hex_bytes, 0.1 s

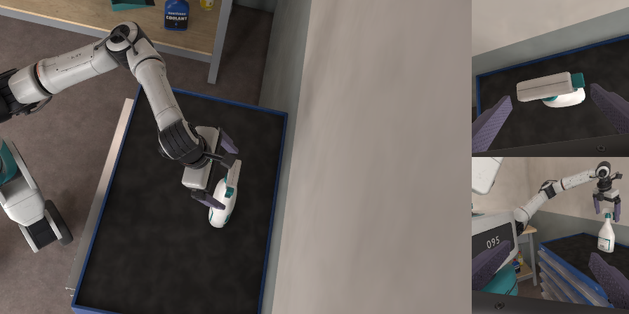R -469 1047 245, 62 7 78, 76 19 -62, 128. L 144 1087 488, 47 88 11, -19 22 -96, 128. Camera 1311, 14 89 44, 99 -15 0

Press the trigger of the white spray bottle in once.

8008008008008008000007B57FF70380683480800B
